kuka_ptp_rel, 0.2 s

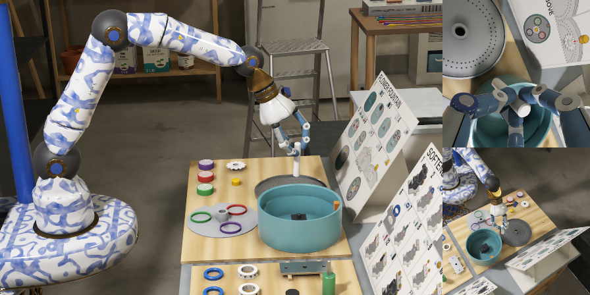R joints -6 22 1 92 -10 40 70, 641 41 182, 45 -5 -89, 47 -83 29, 9, tips 0 -9 145, 9 6 144, -16 8 145. Torso joints 508. Base. Camera 375 -1635 879, 4 93 -38, 100 -7 -5

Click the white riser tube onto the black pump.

PTP_REL {A1 3.23, A2 -1.72, A3 -1.62, A4 2.02, A5 0.99, A6 -0.86, A7 -1.35}
GRIP(20.4)
SET_thumb({thumb_x 0.0, thumb_y -1.0, thumb_z 0.0})
